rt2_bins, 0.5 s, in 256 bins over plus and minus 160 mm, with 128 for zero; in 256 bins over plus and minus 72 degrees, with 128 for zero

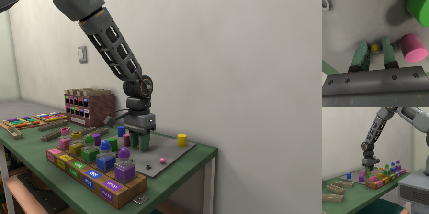R 544 -9 25, 0 0 -100, 1 100 0, 27. Base. Camera 143 -418 250, 77 61 -18, 62 -78 -1

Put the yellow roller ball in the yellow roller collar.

0 128 128 128 128 128 128 229 128 128 128
